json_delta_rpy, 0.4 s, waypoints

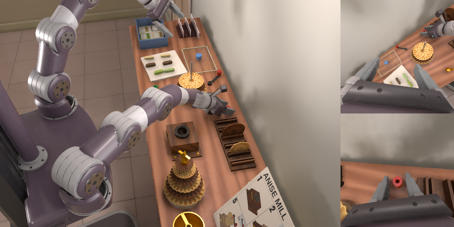R 711 82 22, 78 2 -63, 3 -100 0, 43. L 605 378 299, 58 -27 -77, -76 -52 -39, 94. Base. Camera 96 -701 1035, 27 63 -73, 90 -43 -3

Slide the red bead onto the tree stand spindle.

{"right": {"position": {"x": -0.4, "y": -0.4, "z": -0.3}, "rotation": {"roll": 0.2, "pitch": 0.0, "yaw": 0.0}}, "left": {"position": {"x": -0.1, "y": 0.0, "z": 0.0}}}
